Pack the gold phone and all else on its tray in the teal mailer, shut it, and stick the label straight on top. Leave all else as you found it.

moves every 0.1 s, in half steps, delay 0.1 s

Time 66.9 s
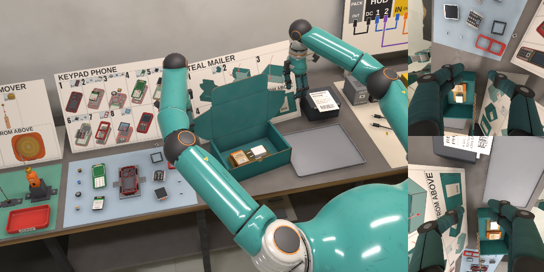C544 R566728540500600499538499408042t500470645i512529646m488529646e620690494 L468726500500600499461501592042t500530645i512471646m488471646e475679427

R502500500 L500500502
hold
L500500500
hold
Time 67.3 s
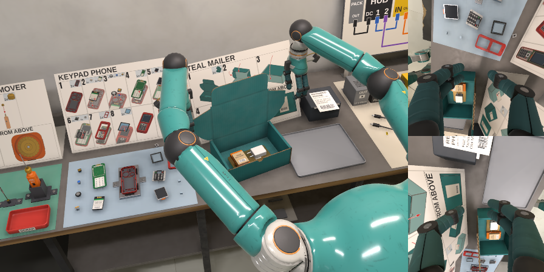C544 R566728540500600499538499408042t500470645i512529646m488529646e620690494 L468726500500600499461501592042t500530645i512471646m488471646e475679427

R496498500t500505500i500496500m500495500 L504500502t500496500i500504500m500504500
R488494497 L513500505
R479494492t500505500i500496500m500495500 L523500509t500496500i500504500m500504500
R471494487t500505500i500496500m500495500 L529500511t500496500i500504500m500504500
R467494486t500505500i500496500m500495500 L531500513t500496500i500504500m500504500
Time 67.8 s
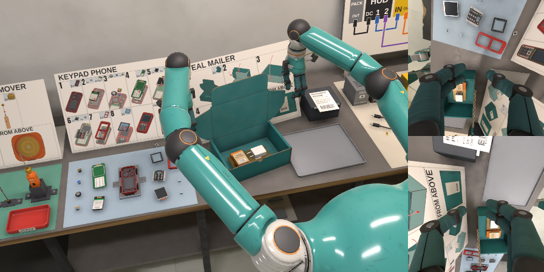C544 R564727539500600499538499408033t500474645i512525646m488524646e618689493 L471726501500600499461501592035t500527645i512474646m488474646e476679428

R465496486t500505500i500496500m500495500 L533498514t500496500i500504500m500504500
R469500489t500505500i500496500m500495500 L529500511t500496500i500504500m500504500
R477500491t500505500i500496500m500495500 L521500508t500496500i500504500m500504500
R485500492t500505500i500496500m500495500 L515500506t500496500i500504500m500504500
